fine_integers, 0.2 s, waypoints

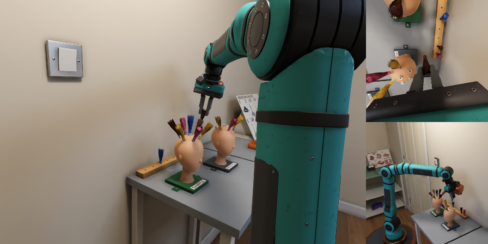R 697 -177 230, 18 7 -98, 65 74 17, 17. Camera -81 214 368, 91 -35 -21, -35 -94 5
69713,-17679,23013,10626,27959,1928,1744

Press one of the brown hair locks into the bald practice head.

70747,-28414,23842,10721,29130,3000,23
